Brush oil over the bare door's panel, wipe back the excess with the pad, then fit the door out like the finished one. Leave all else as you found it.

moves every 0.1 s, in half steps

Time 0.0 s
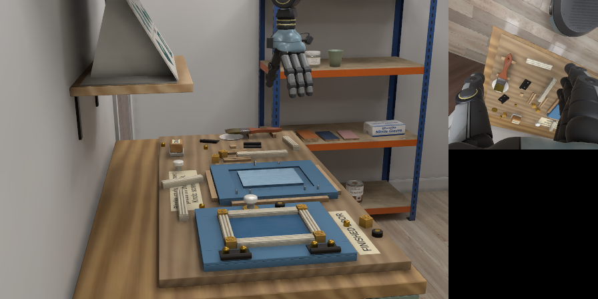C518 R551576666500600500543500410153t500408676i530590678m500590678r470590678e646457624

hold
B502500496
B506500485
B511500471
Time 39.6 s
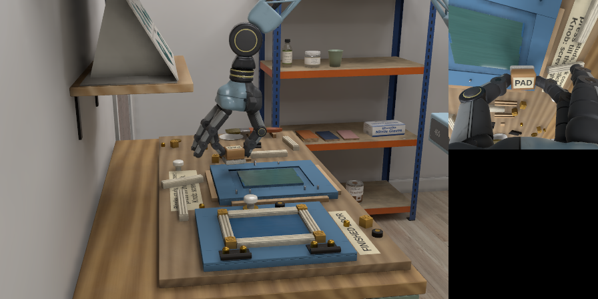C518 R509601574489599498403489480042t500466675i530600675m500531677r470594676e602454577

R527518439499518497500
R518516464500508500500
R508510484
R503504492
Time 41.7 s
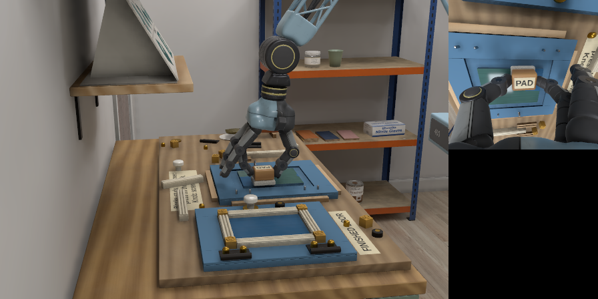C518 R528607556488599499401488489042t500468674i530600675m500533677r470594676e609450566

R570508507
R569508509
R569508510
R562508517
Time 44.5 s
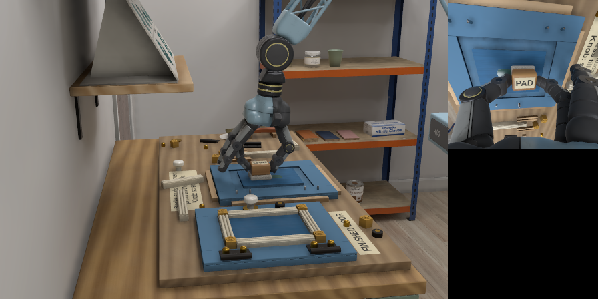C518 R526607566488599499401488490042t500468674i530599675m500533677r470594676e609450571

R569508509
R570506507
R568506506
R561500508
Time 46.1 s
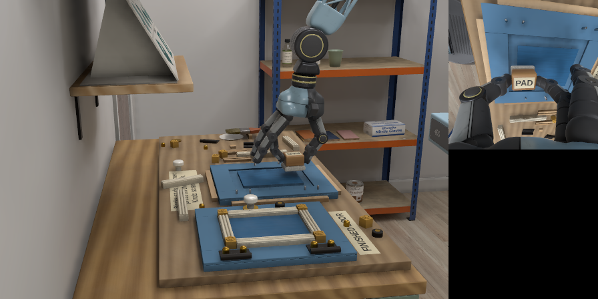C518 R545602571489599499401489487042t500467675i530599675m500532677r470594676e624443574

R436480557500482500500
R423480570499474502500
R418484578499464502500
R416490584500456500500
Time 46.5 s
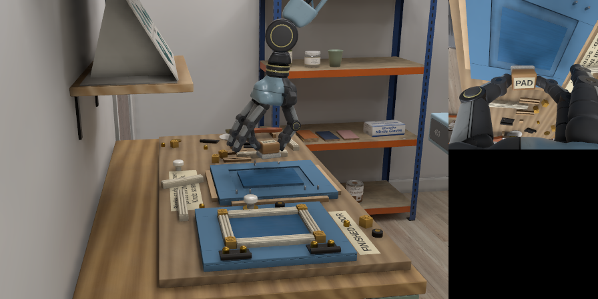C518 R529598586490599496406489468042t500467675i530599675m500533677r470594676e617446583

R418494585500450500500
R416498582499446502500
R416500582499442502500
R416504582501440503500
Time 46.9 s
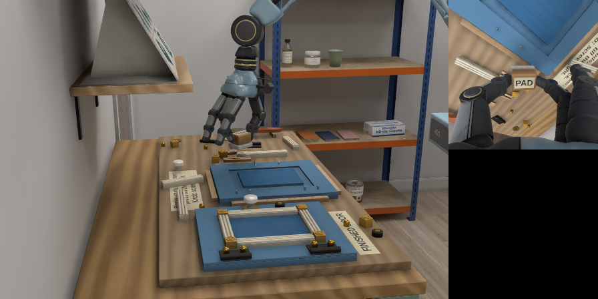C518 R511598604493599492427489433042t500467675i530599675m500533677r470594676e605456598

R415508580501438503500
R412510576499436502500
R409512573499438502500
R406518565501440503500
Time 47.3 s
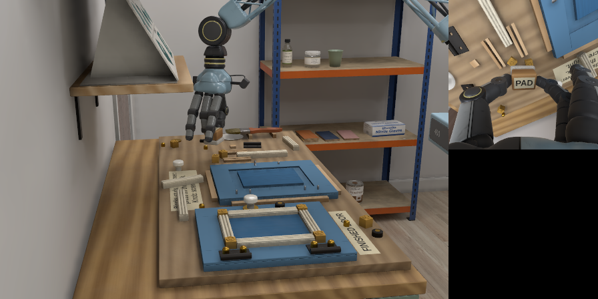C518 R492600621497599489466489407042t500467675i530599675m500532677r470594676e592471614

R403524554501446503500
R406530542499454502500e429598525
R418534532501468503500e435588508
R434536516501478503500e447576500
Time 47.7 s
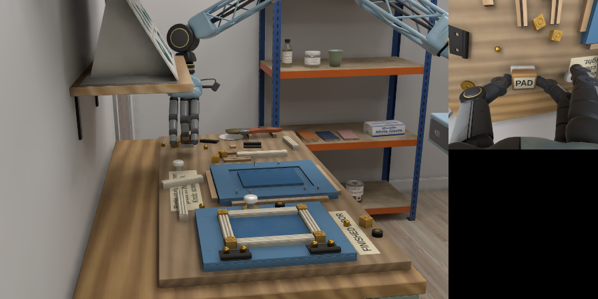C518 R473606631501599488500488401042t500467675i530599675m500532677r470594676e577492621

R457532506501488503500
R476528502501496503500
R490514498
R496506499
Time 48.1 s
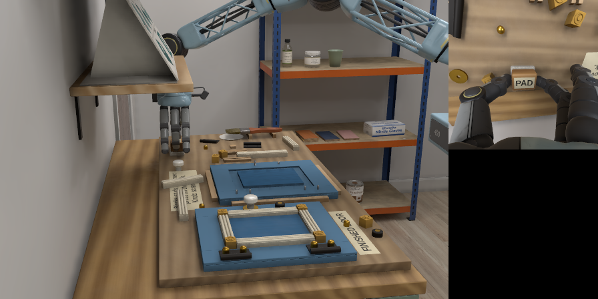C518 R466612632501599489506489401042t500467675i530599675m500532677r470594676e572501621

hold
hold
hold
Rt500516496m500473492
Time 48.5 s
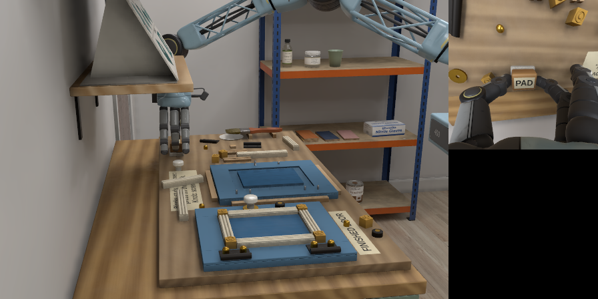C518 R466612632501599489506489401042t500467675i530599675m500532677r470594676e572501621

Rt500506499m500490498
R503498499t500500499m500500501
Rt500500499m500501500
R500498500t500500499
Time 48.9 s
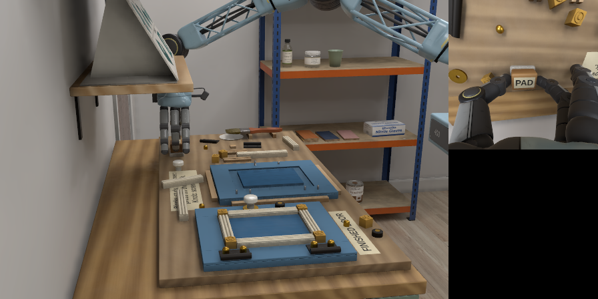C518 R466612632501599489506489401048t500465675i530599675m500535678r470594676e572501621

Rt500500499m500499499
Rt500498500m500501499
R500498500t500493501i500508495m500505500r500510495
R500492500t500491501i500514491m500507500r500517491
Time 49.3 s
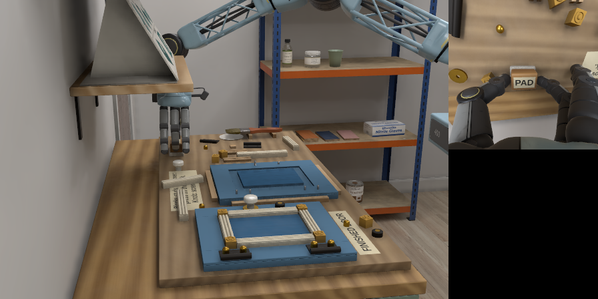C518 R466612632501599489506489401052t500462675i530601674m500538677r470596676e572501621

R500486500i500515490r500517491
R500484500t500496501i500515489m500502501r500516489
R502484501500502500500i500513490r500514489
R506476507501512498500r500511491
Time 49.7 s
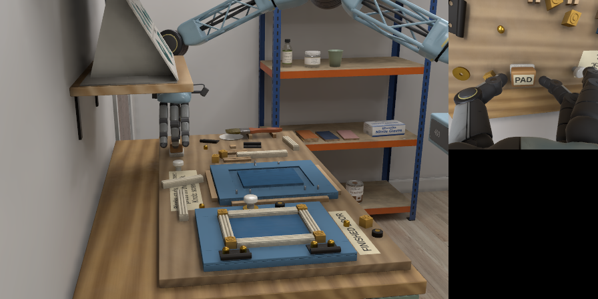C518 R466609632500599489505489401064t500455676i530619662m500543678r470617663e573499621

R512468515501524498500
R519466524500540496500i500502498r500504497
R524468532500554494500
R530474541500568494500i500501499
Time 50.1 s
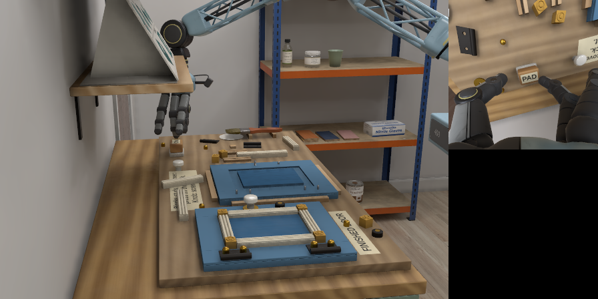C518 R470602637500599489476489403064t500455676i530624658m500542678r470624657e576494620

R533480544499576491500
R534488547499578491500
R532498546499578491500
R535504545499578491500
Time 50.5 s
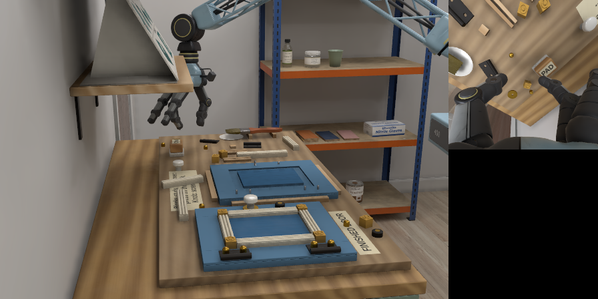C518 R477599647499599489426492433064t500455676i530625657m500542678r470625657e580488620

R535510545499578491500
R535518545498578493500
R534524547498576493500
R533530544499572491500
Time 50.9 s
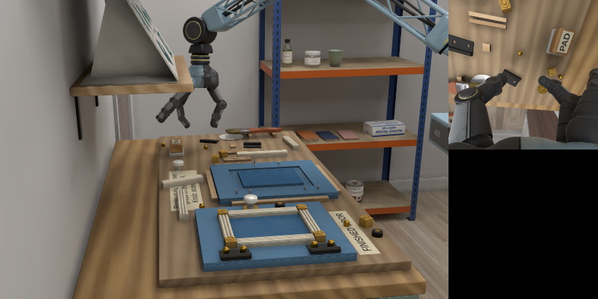C518 R485602657498599488401496487064t500455676i530625657m500542678r470625657e581486620

R529534538499566491500
R521532529498552495500
R516526521499536497500
R510516512501520498500
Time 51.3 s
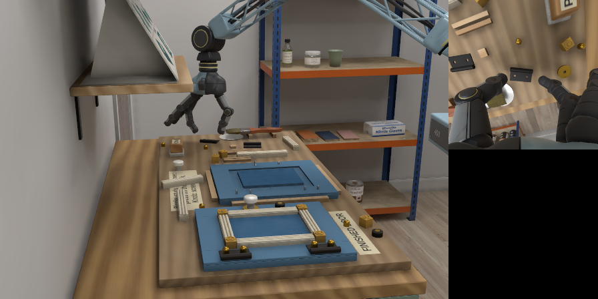C518 R490609664497599488404501527064t500455676i530625657m500542678r470625657e581488621

R503508503
hold
hold
R500500500500500500500
hold
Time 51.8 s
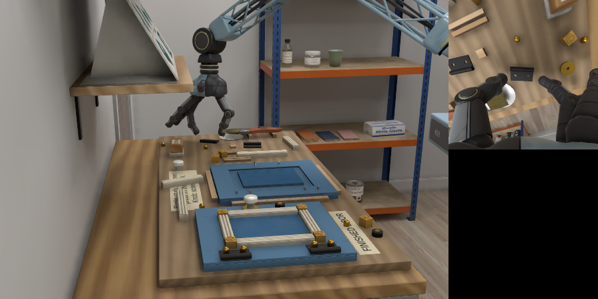C518 R490610664497599488405501530064t500455676i530625657m500542678r470625657e580488621

Rt500502500m500498500
Rt500505500m500495500
R502502501t500505500m500495500
Rt500505500m500495500
R500500500t500506500m500495500
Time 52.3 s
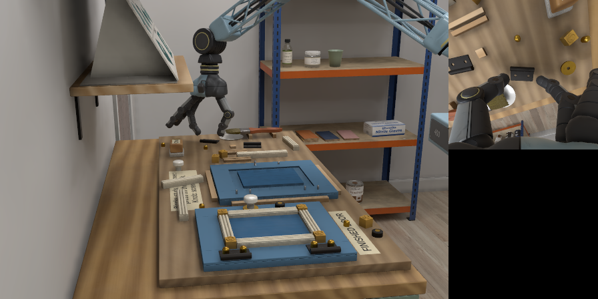C518 R490611664497599488405501530054t500460676i530625657m500537678r470625657e580488621

Rt500502500m500499500
Rt500508498i500498502m500488497r500498502
Rt500502500i500501500m500498500r500501500
Rt500507498i500499501m500491498r500499501
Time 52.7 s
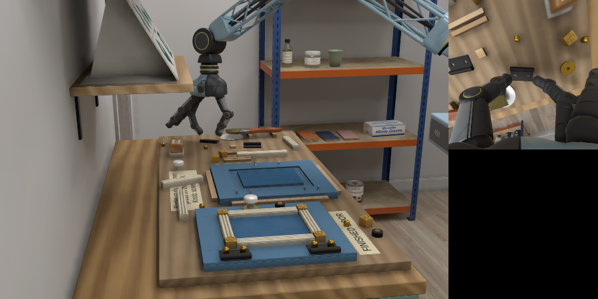C518 R490610664497599488405501530042t500465676i530625657m500530677r470625657e580488621

Rt500500501i500500499m500503501r500500499
hold
R500502500t500498501i500503497r500504497
R501506503i500503497r500505496
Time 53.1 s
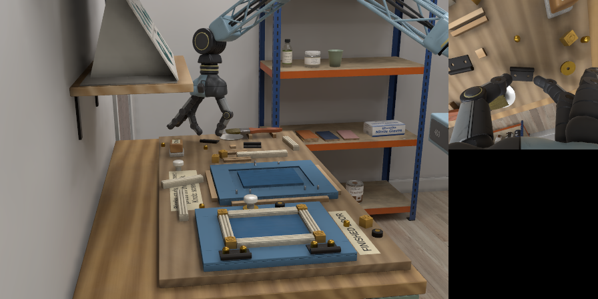C518 R490611664497599488405501530044t500465676i530620661m500532678r470622659e580488621

R501512503i500503497
R500516500i500503497r500501499
R500518500i500503497
R500516500i500503497
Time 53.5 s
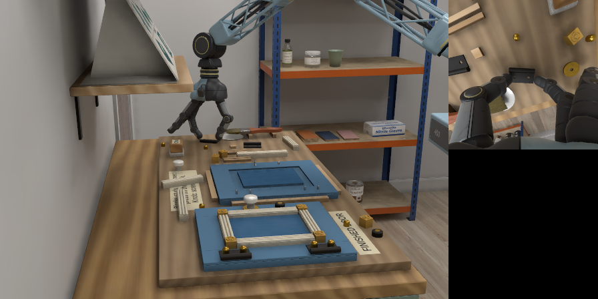C518 R490614665497599488405501530044t500465676i530619662m500532678r470625657e579490621

R500512500
R500506500i500507494
hold
Ri500508493
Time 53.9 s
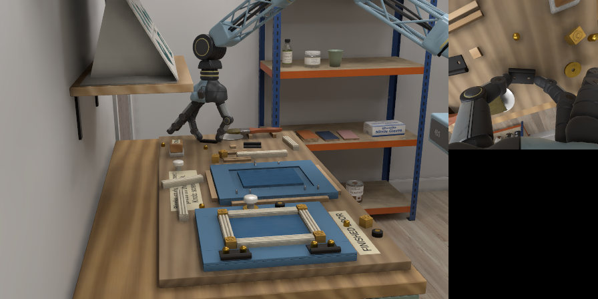C518 R490615665497599488405501530044t500465676i530623659m500532678r470624657e579490622

Ri500503497
hold
Rt500502500m500499501
R501502498t500506500m500496501
R499500497
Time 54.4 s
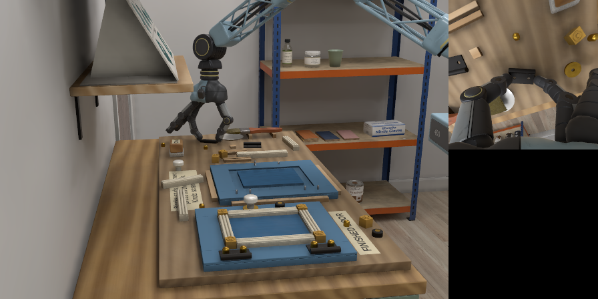C518 R490615665497599488405501530042t500466676i530625657m500532678r470625657e579490622

Rt500506500m500495500
Rt500506500m500494500
Rt500506500m500494500
Rt500506500m500493500
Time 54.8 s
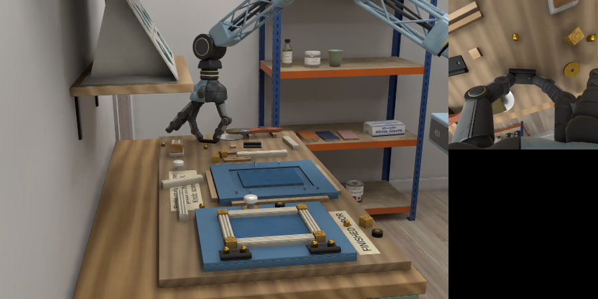C518 R490615664497599489405500530032t500473676i530625657m500529679r470625657e579490621

Rt500500499m500493499
Rt500502499m500496499
Rt500509497i500497503m500486495r500497503
Rt500517494i500493506m500475490r500493506
Rt500522492m500468487r500493506
